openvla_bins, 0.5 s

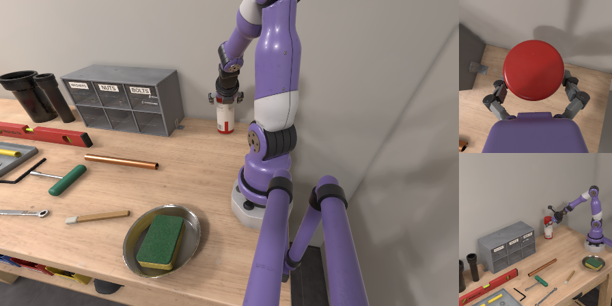R -14 -182 697, -7 13 99, 100 -6 7, 82. Camera 418, 0 -78 -63

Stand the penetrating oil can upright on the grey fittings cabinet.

128 128 128 128 128 128 168
